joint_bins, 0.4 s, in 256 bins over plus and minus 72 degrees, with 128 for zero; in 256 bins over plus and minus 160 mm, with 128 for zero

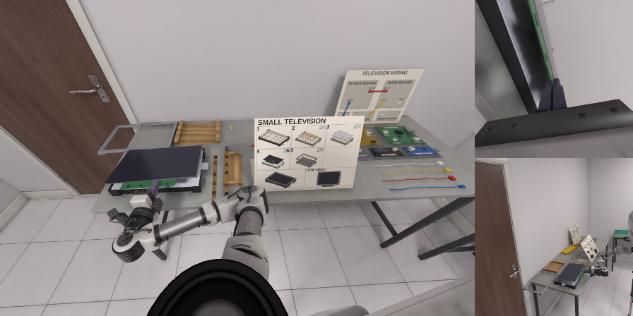R joints 33 61 -112 130 -29 -113 -3, 692 174 98, 97 -20 -13, 13 1 99, 2. Torso joints 634. Base. Camera 249 -20 627, 68 -18 -72, -25 -97 0

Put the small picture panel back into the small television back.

133 120 124 124 117 134 126 0 128 128 128 128
